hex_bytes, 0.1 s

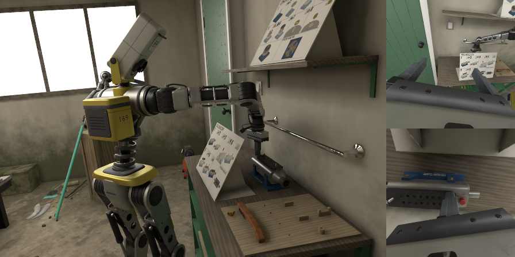R 296 423 1203, -2 100 0, -44 -1 90, 0. L -322 33 1514, 95 30 1, -4 14 -99, 110. Base. Camera 552, -2 21 98, 100 9 0

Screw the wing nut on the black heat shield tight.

7A983D8028077B97D5FEF800800800800800800000800800800
